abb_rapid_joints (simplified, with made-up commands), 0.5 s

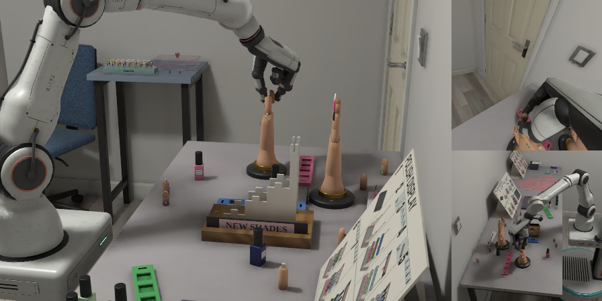R joints -47 19 84 -14 44 17, 524 552 203, -11 23 -97, 90 43 0, 6, tips 22 46 177, 22 82 178, 9 64 89, -15 61 79, -31 60 72. Torso joints 389. Base. Camera 697 -1104 627, -17 93 -33, 98 18 -1
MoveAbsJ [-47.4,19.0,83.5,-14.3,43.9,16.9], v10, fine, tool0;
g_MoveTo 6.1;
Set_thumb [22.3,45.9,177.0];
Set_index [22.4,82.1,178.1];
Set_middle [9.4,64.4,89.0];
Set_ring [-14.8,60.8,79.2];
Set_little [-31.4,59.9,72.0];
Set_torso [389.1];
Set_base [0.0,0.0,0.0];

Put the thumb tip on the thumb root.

MoveAbsJ [-47.4,18.8,84.2,-14.2,43.1,17.6], v10, fine, tool0;
g_MoveTo 0.0;
Set_thumb [23.2,50.8,175.9];
Set_index [23.5,77.2,177.1];
Set_middle [9.4,63.3,93.1];
Set_ring [-14.8,59.7,82.9];
Set_little [-30.4,58.4,74.5];
Set_base [0.0,0.1,0.0];
